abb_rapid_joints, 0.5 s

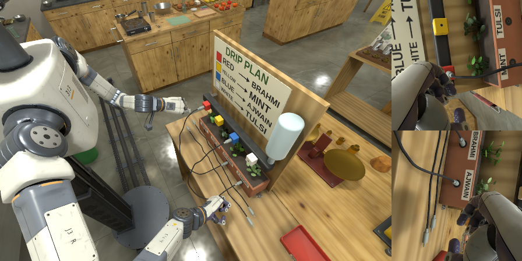R joints 31 70 -83 102 -45 -31 58, 492 -387 103, 62 -45 -64, 59 81 1, 12, tips 17 28 106, 18 67 108, 6 44 74, -10 40 66, -21 39 59. L joints 15 17 -52 124 -30 -92 -4, 472 108 255, 44 62 -65, -82 57 -1, 12, tips 18 -28 106, 17 -66 108, 6 -43 74, -10 -40 66, -22 -39 60. Torso joints 924. Base. Camera 342 -554 885, 18 61 -77, 94 -34 -5
T_ROB_R: MoveAbsJ [30.5,70.3,-82.7,101.7,-45.3,-30.5,58.4], vmax, fine, tool0;
T_ROB_R: g_MoveTo 12.1;
T_ROB_R: Set_thumb [17.4,28.2,106.2];
T_ROB_R: Set_index [17.7,66.6,108.1];
T_ROB_R: Set_middle [6.4,43.8,73.9];
T_ROB_R: Set_ring [-9.9,40.1,66.0];
T_ROB_R: Set_little [-21.2,39.4,59.1];
T_ROB_L: MoveAbsJ [15.3,17.5,-52.5,124.3,-29.8,-91.5,-4.0], vmax, fine, tool0;
T_ROB_L: g_MoveTo 11.8;
T_ROB_L: Set_thumb [17.8,-28.1,106.0];
T_ROB_L: Set_index [17.4,-66.4,107.8];
T_ROB_L: Set_middle [6.4,-43.3,73.7];
T_ROB_L: Set_ring [-9.9,-39.7,66.2];
T_ROB_L: Set_little [-21.5,-39.1,59.9];
Set_torso [923.9];
Set_base [0.0,0.0,0.0];

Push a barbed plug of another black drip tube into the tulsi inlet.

T_ROB_R: MoveAbsJ [34.6,59.8,-81.8,93.9,-23.8,-47.0,49.7], vmax, fine, tool0;
T_ROB_R: g_MoveTo 12.2;
T_ROB_R: Set_thumb [17.5,28.1,106.2];
T_ROB_R: Set_index [17.3,66.8,107.6];
T_ROB_R: Set_middle [6.4,43.8,73.6];
T_ROB_R: Set_ring [-9.9,40.0,65.1];
T_ROB_R: Set_little [-20.9,39.3,59.2];
T_ROB_L: MoveAbsJ [7.3,17.3,-52.8,111.8,-42.0,-90.9,13.9], vmax, fine, tool0;
T_ROB_L: g_MoveTo 12.4;
T_ROB_L: Set_thumb [17.7,-28.0,106.0];
T_ROB_L: Set_index [17.5,-67.0,108.0];
T_ROB_L: Set_middle [6.4,-44.0,73.3];
T_ROB_L: Set_ring [-9.9,-39.8,66.3];
T_ROB_L: Set_little [-21.2,-39.3,59.3];
